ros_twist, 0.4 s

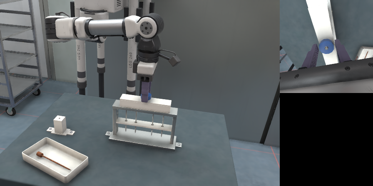R 659 383 181, 0 1 -100, 99 11 1, 42. Base. Camera 1385 561 562, -86 -24 -45, -29 96 5

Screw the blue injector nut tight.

twist: {linear: {x: 0.000, y: 0.000, z: 0.000}, angular: {x: 0.01, y: 0.00, z: -1.05}}
gripper: {position: 0.000}
cmd_vel: {linear: {x: 0.000, y: 0.000}, angular: {z: 0.000}}
